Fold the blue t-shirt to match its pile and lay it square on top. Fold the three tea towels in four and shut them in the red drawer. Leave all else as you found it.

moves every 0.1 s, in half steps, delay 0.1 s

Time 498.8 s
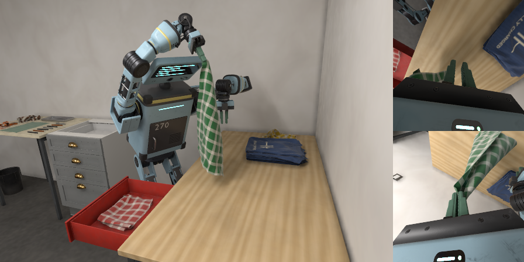C517 R510509549538583459487549586002e429507549 L534597600500600500600500504015e575549666

R521516480503496498500e503510489
R521516478503496498500e503510489
R520516479501494497500e503512486
R520520479
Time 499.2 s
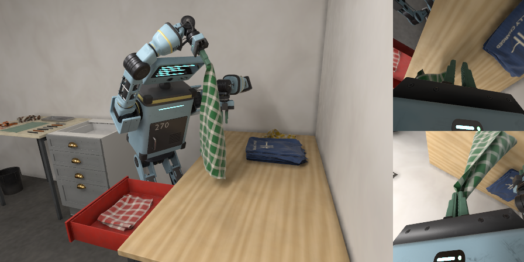C517 R514513545541583463485547587002e430510546 L534597600500600500600500504015e575549666

R520522479501496497500
R520524479501496497500
R519524477501496497500
R519526474501496497500
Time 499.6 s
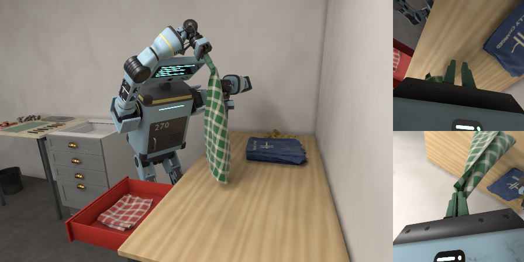C517 R518518541544582464483547587002e431513543 L534597600500600500600500504015e575549666

R519528474501496497500
R518530472
R517528473499498498500
R517528473499496498500
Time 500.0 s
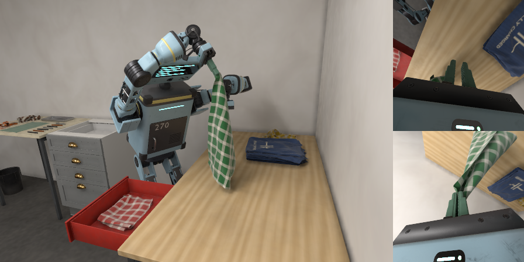C517 R523525534546582465481547586002e432518538 L534597600500600500600500504015e575549666

R516530472499496498500
R515532470499498498500
R515532470498498497500e497514483
R512532469
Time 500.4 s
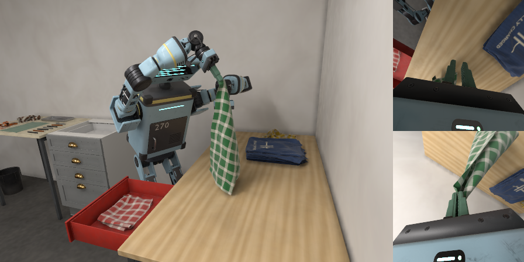C517 R526531529548581466480548585002e432522535 L534597600500600500600500504015e575549666

R512532469496498498500
R513534468496498498500
R512534467496498498500
R510536466496500498500
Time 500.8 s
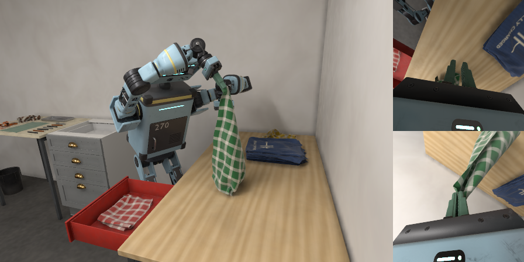C517 R529539521550579465479550584002e432527530 L534597600500600500600500504015e575549666

R511536468496500498500
R511536468496498498500
R511538468495498496500
R510538466493498497500
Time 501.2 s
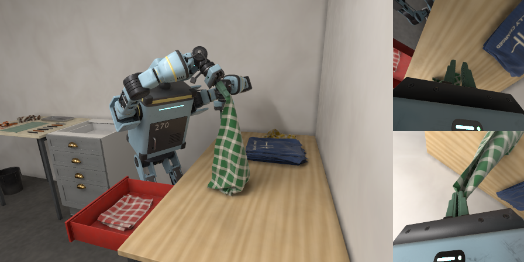C517 R531546514551578463479553582002e431531527 L534597600500600500600500504015e575549666

R510540466493498497500e499516487
R511540465493500497500
R511540465493500497500
R510542466493500497500
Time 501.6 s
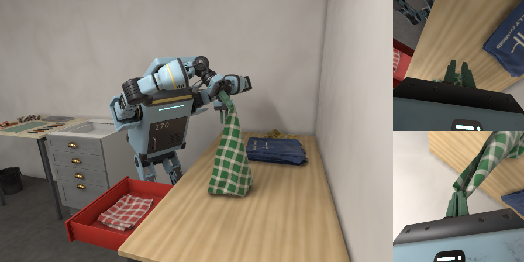C517 R534557506553574460480558579002e430537523 L534597600500600500600500504015e575549666

R510542466492500495500
R509544464492498495500
R509544464493498497500
R507542465493500497500
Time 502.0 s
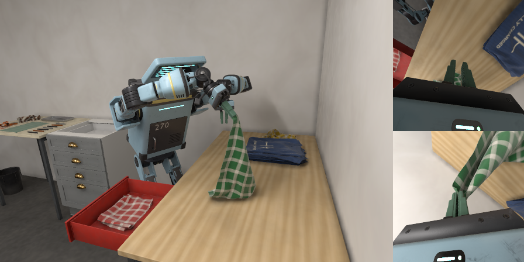C517 R536565499555571457481562576002e430542521 L534597600500600500600500504015e575549666

R508542467492500495500
R506542468492500495500e496520490
R504540467492500498500e496516493
R502538468492500498500
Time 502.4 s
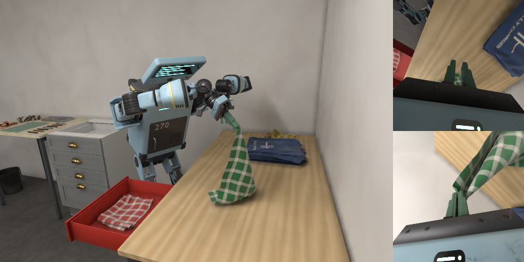C517 R537576491558567453482567572002e429548518 L534597600500600500600500504015e575549666

R503538470493498497500
R503540470492498498500
R503538470492500498500
R502536473492500498500
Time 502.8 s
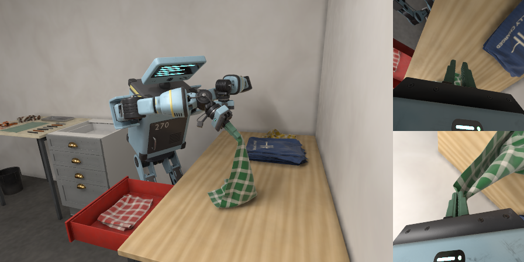C517 R538584484559563449483571568002e429554516 L534597600500600500600500504015e575549666

R501534471490500499500
R499536472491500501500
R499532475493500500500
R500520484495500499500
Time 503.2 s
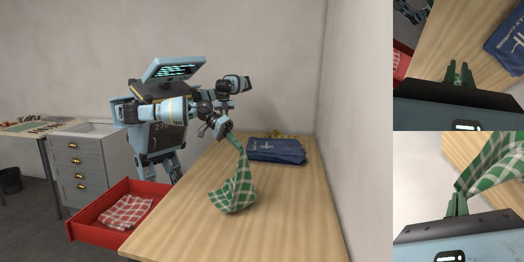C517 R538592478559560446483575564002e429559515 L534597600500600500600500504015e575549666

hold
hold
hold
hold
R500500500
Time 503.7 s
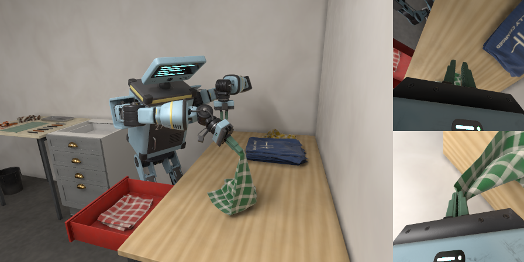C517 R538594476559558445483576562002e429559515 L534597600500600500600500504015e575549666

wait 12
R501504497
R503522486497500499500
R508540474495498499500e510518501
R510550470493498500500
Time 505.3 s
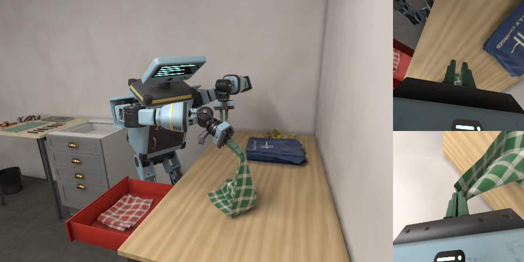C517 R539599474560557444483578561002e430562515 L534597600500600500600500504015e575549666

R508548471493498500500
R505550474493500500500
R502552473493500500500
R502552476491498501500
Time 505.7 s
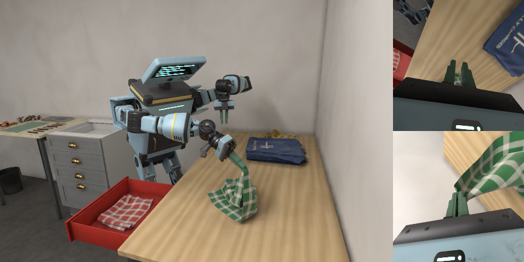C517 R540610467560554441483581557002e432569516 L534597600500600500600500504015e575549666

R501552478491500501500
R499552479493500500500
R497554480493500500500
R497554480491500501500
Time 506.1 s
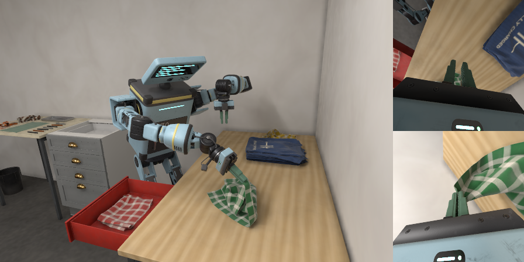C517 R540620463560551439482583552002e434575517 L535597600500600500600500504015e575549666

R498554482491500501500
R497556483491500501500e516530514
R496554486492500502500e516528514
R498530492
